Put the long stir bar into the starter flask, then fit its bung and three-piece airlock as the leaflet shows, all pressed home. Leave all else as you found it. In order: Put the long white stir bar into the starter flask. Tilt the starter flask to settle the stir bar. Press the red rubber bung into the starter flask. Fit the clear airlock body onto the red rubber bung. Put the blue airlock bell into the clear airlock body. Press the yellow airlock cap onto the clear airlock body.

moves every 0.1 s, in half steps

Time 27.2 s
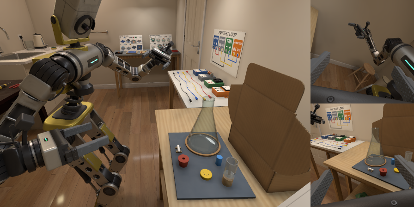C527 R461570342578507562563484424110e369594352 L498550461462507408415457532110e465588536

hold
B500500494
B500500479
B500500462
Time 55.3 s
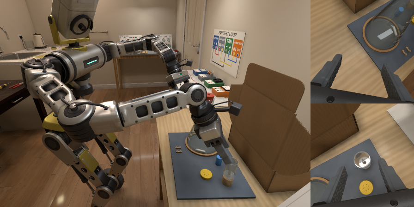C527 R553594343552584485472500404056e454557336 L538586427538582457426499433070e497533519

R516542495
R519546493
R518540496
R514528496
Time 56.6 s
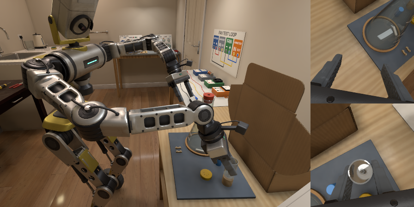C527 R559607341552584485472500404033e458561342 L538587427538582457426499433070e497533519

hold
R500500500500500500492
R500492500
R500480500
R500466500
R500458500
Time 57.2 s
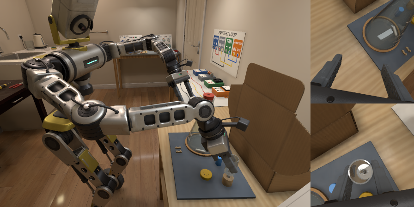C527 R559603341552584485472500404033e458560342 L538587427538582457426499433070e497533519

R495450503
R487440513500498500500
R474432526500494500500
R459428540500490500500
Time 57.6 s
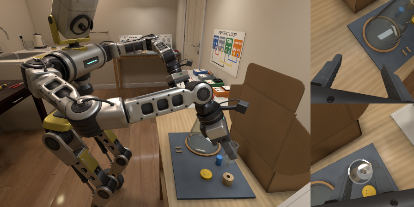C527 R556590344553584486474500403033e457555338 L538587427538582457426499433070e497533519

R451428549501488502500
R448428553501488502500
R449426555500488500500
R452428558500488500500
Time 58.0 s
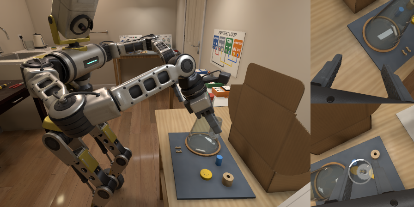C527 R545575355554584490483500402033e452551333 L538587427538582457426499433070e497533519

R460428565501488502500
R471428570501488502500
R481430575501488502500
R490434582500488500500
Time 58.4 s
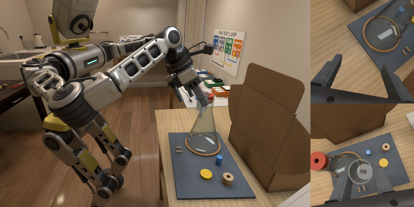C527 R538559369554584495491500400033e455544335 L538587427538582457426499433070e497533519

R500440583500488500500
R509448579500488500500
R512460565500490500500
R510472546502494499500
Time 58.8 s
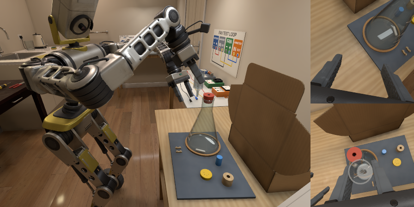C527 R539548386554584500500500400033e462537344 L538587427538582457426499433070e497533519

R505484527502496499500
hold
hold
hold
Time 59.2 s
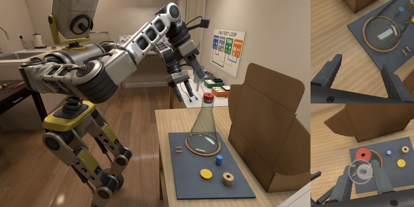C527 R540546389555584501502500400033e464536346 L538586427538582457426499433070e497533519

R514502500
R531504500498500501500
R542506500
R547506499
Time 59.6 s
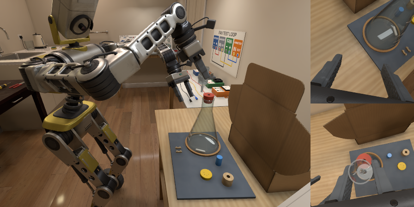C527 R545547389554584501502500400033e466535350 L538587427538582457426499433070e497533519

R538508500
R524510501
R512514500
R503518498
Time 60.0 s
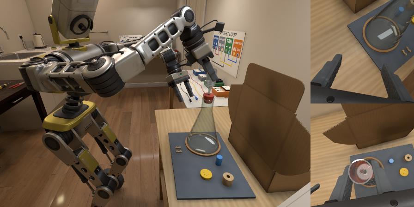C527 R551549390554584501502500400033e468535353 L538587427538582457426499433070e497533519

R499520498
R498522501
R500524500
R500524500
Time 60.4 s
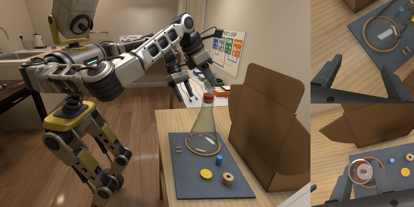C527 R551554389554584501502500400033e467538352 L538587427538582457426499433070e497533519

R500524500499500503500
R500524500500500504500
R500532500
R499540498500500507500
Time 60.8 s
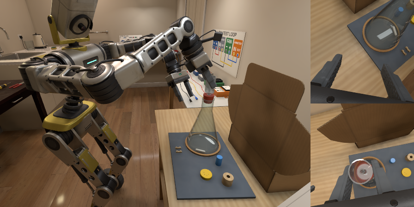C527 R551555390555583501502500400033e467539351 L537586427539582457426500433070e497533519

R499548498499500510500
R500556500498500513500
hold
R500556500
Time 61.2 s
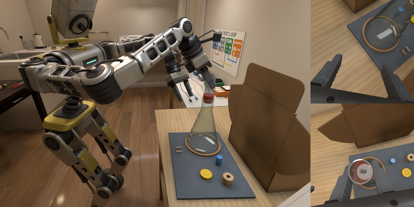C527 R551555390556583501502500400033e467539351 L537586427539582457426500433070e497533519

hold
hold
R502542499500500512500
R502528499501500509500
R502514499500500504500
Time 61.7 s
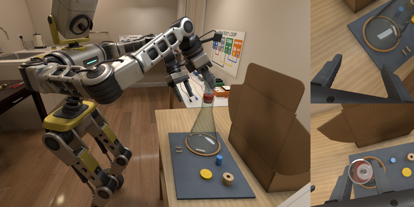C527 R551555390555584501502500400033e467539351 L537587427538582457426499433070e497533519

R502502499499500503529
R502500499498500501500
hold
hold
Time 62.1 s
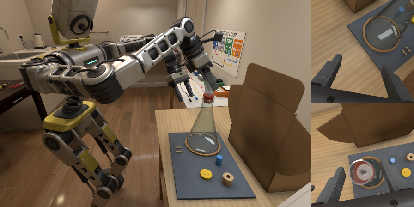C527 R551555389554584501502500400062e467539352 L538586427538582457426499433070e497533519

R497496499
R490488499
R478474499
R461452501
